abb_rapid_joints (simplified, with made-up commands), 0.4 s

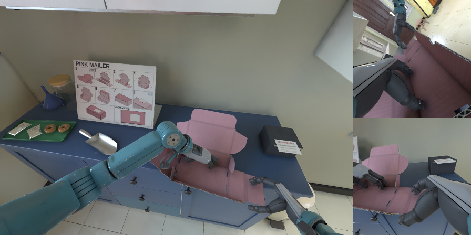R joints -21 18 10 126 52 -49 24, 371 -208 831, 18 72 -67, 97 -24 -1, 74, tips 15 2 124, 21 91 125, 4 91 126. L joints 41 14 -50 92 52 -67 -47, 460 -22 817, 22 -3 -97, 3 100 -3, 77, tips 9 -1 124, 20 -93 125, 4 -93 125. Torso joints 302. Base. Head 10 44. Camera 149 14 1362, 71 13 -69, 18 -98 0
T_ROB_R: MoveAbsJ [-21.0,17.7,9.7,126.1,51.7,-49.1,24.2], v10, fine, tool0;
T_ROB_R: g_MoveTo 74.1;
T_ROB_R: Set_thumb [15.2,2.2,124.5];
T_ROB_R: Set_index [21.1,91.2,125.3];
T_ROB_R: Set_middle [4.4,91.3,125.6];
T_ROB_L: MoveAbsJ [41.2,13.7,-49.6,92.0,52.2,-67.3,-47.0], v10, fine, tool0;
T_ROB_L: g_MoveTo 77.2;
T_ROB_L: Set_thumb [9.4,-1.0,124.0];
T_ROB_L: Set_index [19.6,-93.1,125.2];
T_ROB_L: Set_middle [4.4,-93.3,125.0];
Set_torso [302.2];
Set_base [0.0,0.0,0.0];
Set_head [10.1,43.9];

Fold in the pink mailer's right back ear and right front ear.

T_ROB_R: MoveAbsJ [-20.5,13.5,5.7,127.2,45.0,-49.3,25.6], v80, fine, tool0;
T_ROB_R: g_MoveTo 74.6;
T_ROB_R: Set_thumb [15.3,2.6,123.9];
T_ROB_R: Set_index [22.0,90.8,125.1];
T_ROB_R: Set_middle [4.5,91.3,125.8];
T_ROB_L: MoveAbsJ [40.5,13.9,-49.6,90.6,52.8,-66.5,-48.2], v30, fine, tool0;
T_ROB_L: g_MoveTo 77.3;
T_ROB_L: Set_thumb [15.4,-1.0,124.7];
T_ROB_L: Set_index [20.6,-92.3,125.8];
T_ROB_L: Set_middle [4.3,-93.5,125.0];
Set_base [0.1,0.0,0.0];
